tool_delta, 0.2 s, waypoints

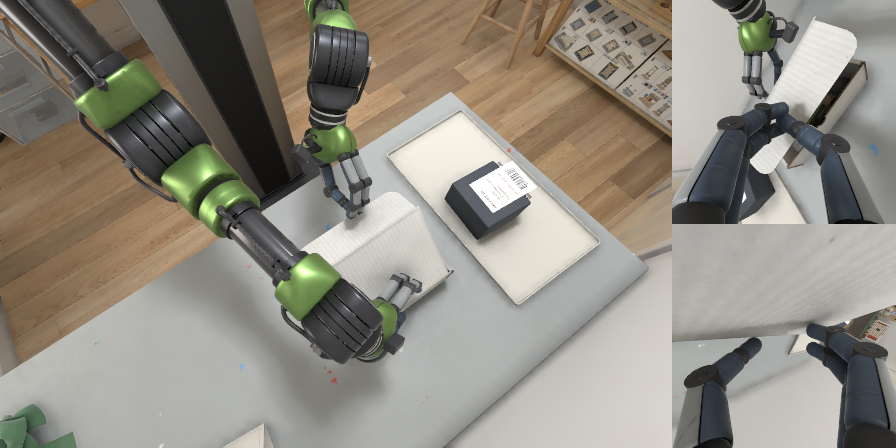R 86 615 98, 54 71 46, 24 -65 72, 49, tips 0 -34 145, 12 32 146, -12 32 146. L -4 524 243, 29 56 -78, -70 68 23, 0, tips 0 0 142, 12 -3 145, -12 -2 145. Base. Camera 1497, -6 92 38, 100 6 0

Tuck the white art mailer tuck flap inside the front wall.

R502500501501498498501t500500500i500500501m500501500 L489512518500500500500t500504502i500497501m500498501 B500500500
